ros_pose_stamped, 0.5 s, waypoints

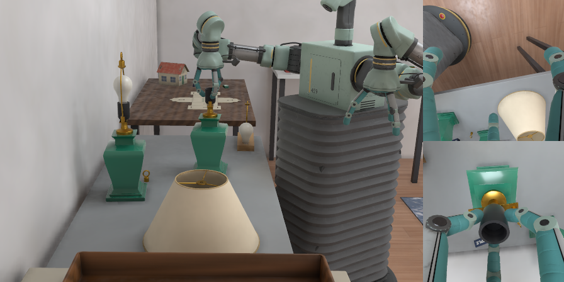R 467 -177 1015, 0 0 -100, 93 36 0, 32, tips 0 -24 145, 22 13 146, -19 12 146. L 289 438 1037, 0 0 -100, 22 97 0, 142, tips 0 82 147, 71 -41 147, -71 -41 147. Base. Camera 1379 1426 1421, -47 -83 -30, -87 50 1
right_pose: {position: {x: 0.4666, y: -0.1769, z: 1.0153}, orientation: {x: -0.564, y: -0.826, z: 0.000, w: 0.000}}
right_gripper: {position: 0.0319}
right_thumb: {thumb_x: 0.0000, thumb_y: -0.0240, thumb_z: 0.1455}
right_index: {index_x: 0.0216, index_y: 0.0130, index_z: 0.1462}
right_middle: {middle_x: -0.0193, middle_y: 0.0118, middle_z: 0.1458}
left_pose: {position: {x: 0.2892, y: 0.4378, z: 1.0365}, orientation: {x: 0.113, y: 0.994, z: 0.000, w: 0.000}}
left_gripper: {position: 0.1421}
left_thumb: {thumb_x: 0.0000, thumb_y: 0.0820, thumb_z: 0.1466}
left_index: {index_x: 0.0711, index_y: -0.0410, index_z: 0.1465}
left_middle: {middle_x: -0.0711, middle_y: -0.0410, middle_z: 0.1465}
base: {forward: 0.0000, left: 0.0000, turn_left: 0.000}

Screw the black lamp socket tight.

right_pose: {position: {x: 0.4656, y: -0.1765, z: 1.0166}, orientation: {x: -0.451, y: -0.892, z: 0.001, w: 0.001}}
right_gripper: {position: 0.0394}
right_thumb: {thumb_x: 0.0000, thumb_y: -0.0277, thumb_z: 0.1457}
right_index: {index_x: 0.0240, index_y: 0.0144, index_z: 0.1463}
right_middle: {middle_x: -0.0217, middle_y: 0.0131, middle_z: 0.1459}
left_pose: {position: {x: 0.2890, y: 0.4378, z: 1.0366}, orientation: {x: 0.113, y: 0.994, z: 0.000, w: 0.001}}
base: {forward: -0.0001, left: 0.0000, turn_left: 0.000}
